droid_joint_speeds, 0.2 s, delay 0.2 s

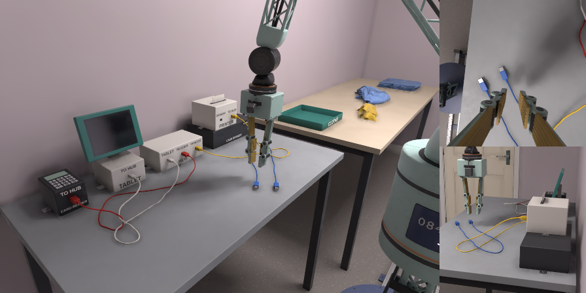R joints 72 35 131 -1 13 -72, 209 -541 906, 0 -2 -100, 1 -100 2, 31. Torso joints 159. Camera 1011 -2 1358, -69 -61 -39, -67 74 1

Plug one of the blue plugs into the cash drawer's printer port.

[-0.09, 0.01, 0.33, 0.06, -0.37, -1.13, 0.82, 0.000]
